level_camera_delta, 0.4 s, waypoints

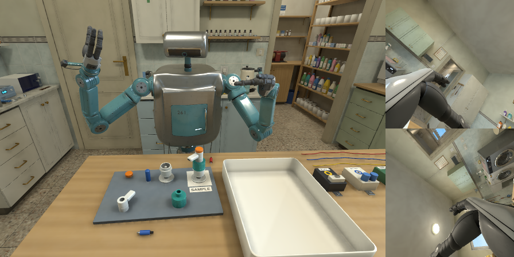R -337 -10 735, 28 -96 7, 56 11 -82, 96, tips 15 -12 123, 24 105 124, 6 106 125. L 185 142 661, -92 -11 -37, -38 34 86, 96, tips 15 12 123, 21 -106 124, 4 -106 125. Camera 518, 0 44 90, 100 0 0

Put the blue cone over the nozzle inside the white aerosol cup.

R449490435542414410500i500500500 L500500500
